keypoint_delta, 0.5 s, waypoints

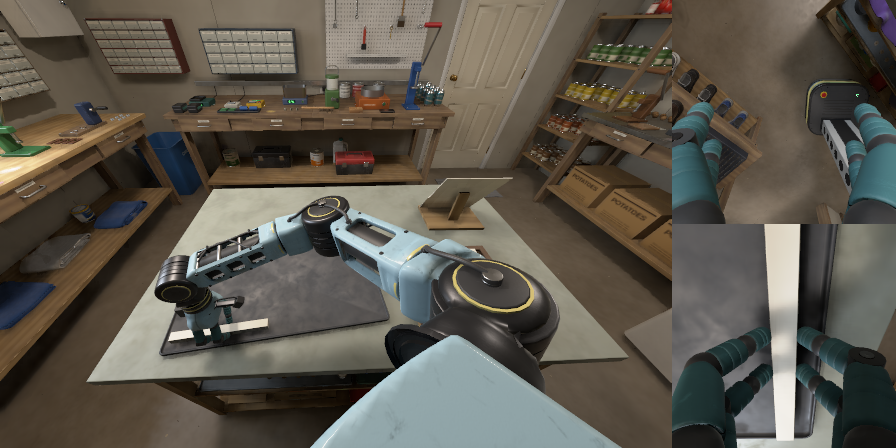R -296 585 248, 1 100 0, 15 0 -99, 19, tips 19 -17 131, 19 18 131, -19 18 131, -19 -18 131. L -528 309 -154, 0 100 0, 68 0 73, 112, tips 19 66 131, 19 -66 131, -19 -66 131, -19 66 131. Base. Head -47 42. Camera 612, 0 67 74, 100 0 0

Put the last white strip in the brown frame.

R501480500501500483495500517t500512495i500481493m500481493r500518492 L500500501 B500500500 E504501
